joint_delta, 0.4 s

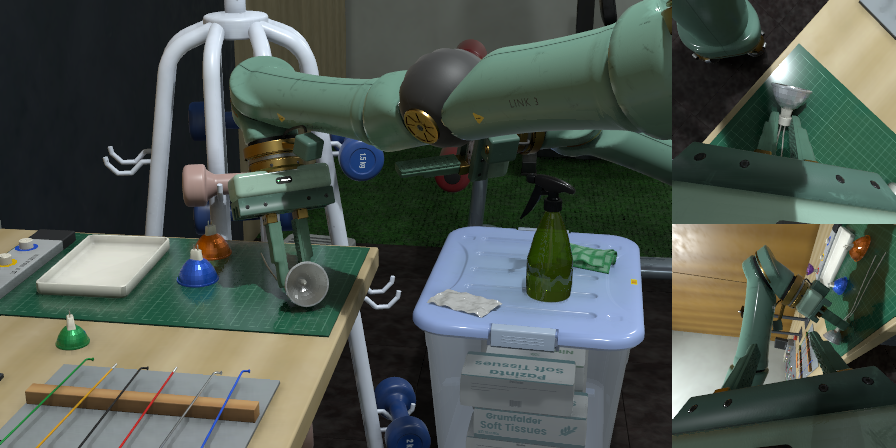R joints 46 10 -44 97 -119 35 24, 556 116 169, 37 93 -3, 32 -16 -93, 69. L joints 83 -7 27 20 89 141 98, 612 245 24, -38 13 -92, 39 92 -3, 16. Torso joints 223. Camera -245 920 454, 72 -62 -32, -66 -75 -2

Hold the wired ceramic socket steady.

R501500500500501500500500 L508514452451569471542484
